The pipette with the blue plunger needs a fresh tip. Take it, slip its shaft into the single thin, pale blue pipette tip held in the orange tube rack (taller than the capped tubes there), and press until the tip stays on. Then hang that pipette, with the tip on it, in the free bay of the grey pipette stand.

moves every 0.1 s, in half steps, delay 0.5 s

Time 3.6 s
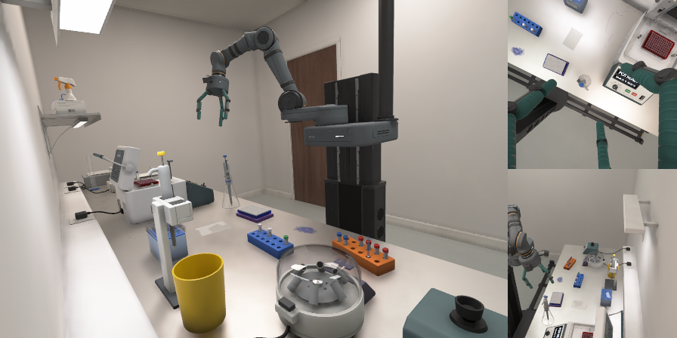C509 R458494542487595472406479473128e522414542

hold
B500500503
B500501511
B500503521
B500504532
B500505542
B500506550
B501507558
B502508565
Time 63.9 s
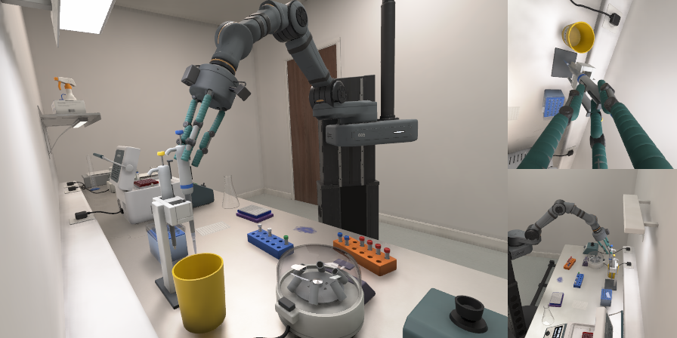C509 R465516386461586468519474406030e533430450

R500524500
R500526500
R500526500
R500522500
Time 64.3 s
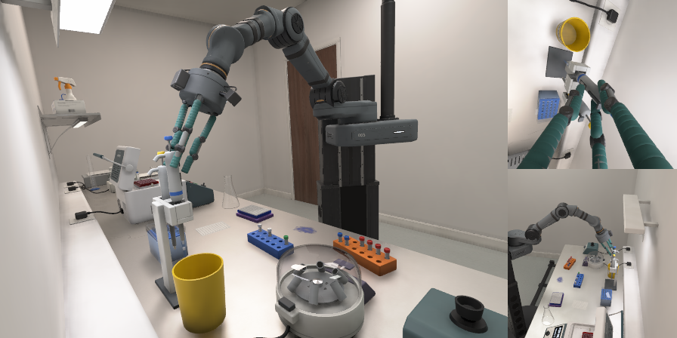C509 R461518383461586468519473406030e529436446

R502516501
R500508500
hold
hold
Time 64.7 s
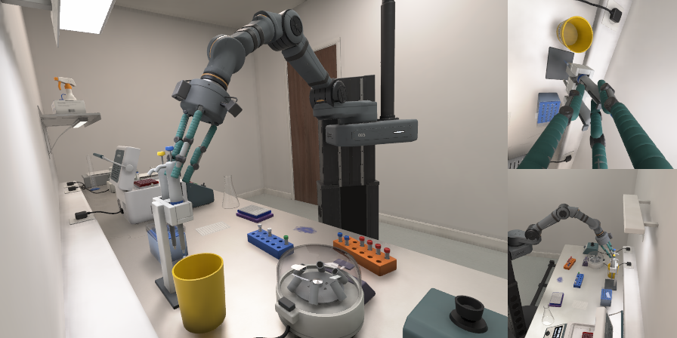C509 R460524383461586468519473406030e528437445

R500504500503500499523
hold
R501504503500500500500
hold
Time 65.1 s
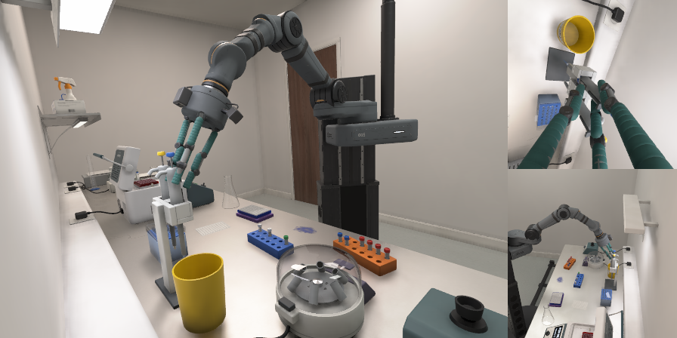C509 R460527383460586467520473406030e528439444

R500498500
hold
hold
hold
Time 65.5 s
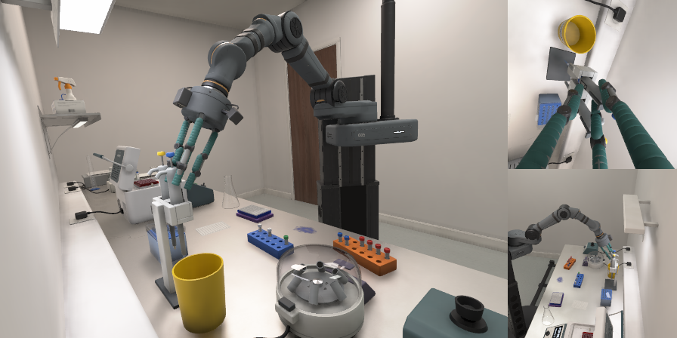C509 R460528383460586468520474405038e528439444

R502494504
R507484507
R516470513
R525458521501500498500
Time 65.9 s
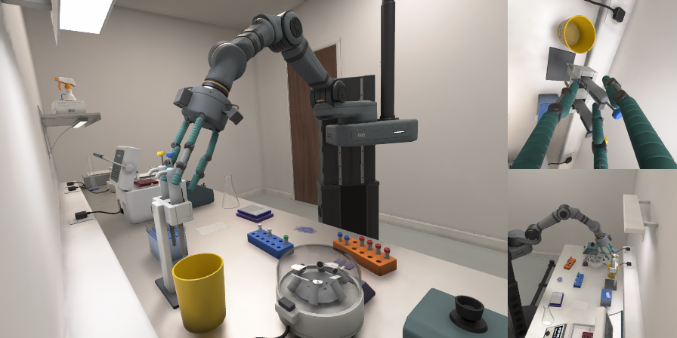C509 R460527383460586468520474406053e528439444

R537448531503500499531e529456536
R550442540
R559436548
R567434551
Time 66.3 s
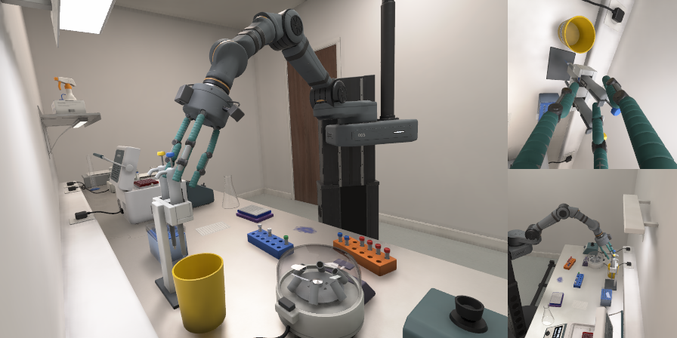C509 R462525384460586468520474406053e528437445

R562442545
R548456536
R528474523
R511490509
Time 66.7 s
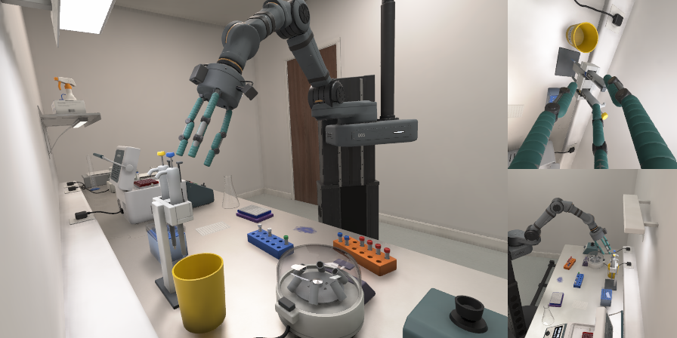C509 R470513391460586468520474405063e535427452

hold
hold
hold
hold
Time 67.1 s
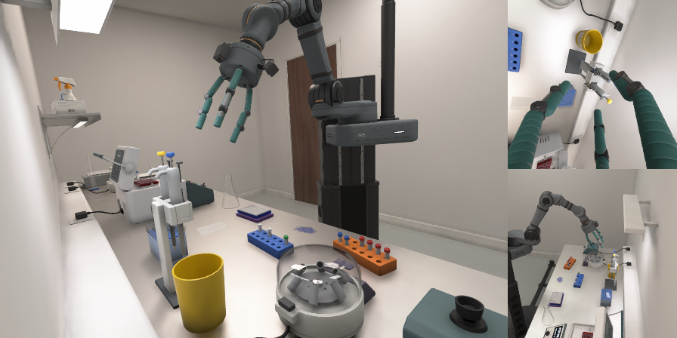C509 R482501400460586468520474405084e547417464

hold
hold
hold
hold
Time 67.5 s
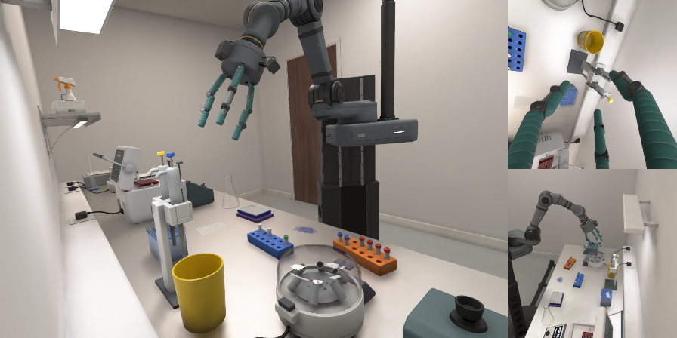C509 R483501401460586469520475405084e549416465

hold
hold
hold
hold
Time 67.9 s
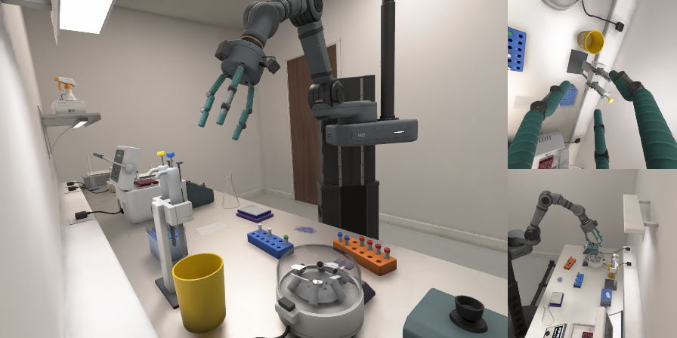C509 R483501401460586469520475405084e548416465

hold
hold
hold
hold
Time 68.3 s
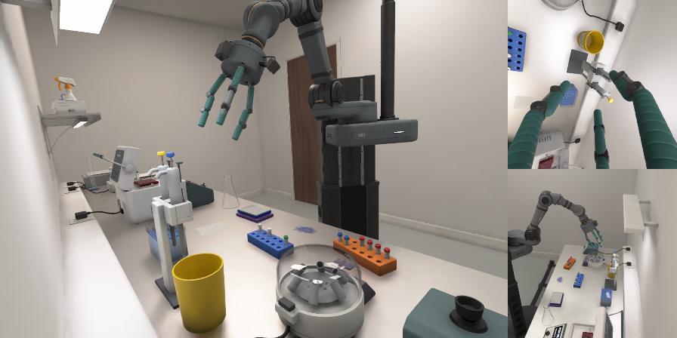C509 R483501401460586469520475405084e548416465

done
